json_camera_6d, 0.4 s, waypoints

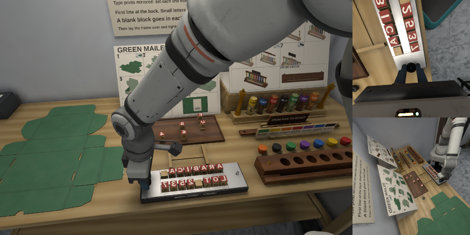R -84 176 536, 2 77 63, -3 63 -77, 25. Base. Camera 521, -1 -77 -63
{"arm": {"position": [-0.084, 0.176, 0.536], "rotation": [0.999, 0.008, -0.036, -0.033, 0.634, -0.772], "gripper": 0.025}, "base": [0.000, 0.000, 0.000]}

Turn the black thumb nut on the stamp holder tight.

{"arm": {"position": [-0.084, 0.176, 0.536], "rotation": [0.526, 0.531, -0.664, -0.850, 0.348, -0.395], "gripper": 0.000}, "base": [0.000, 0.000, 0.000]}
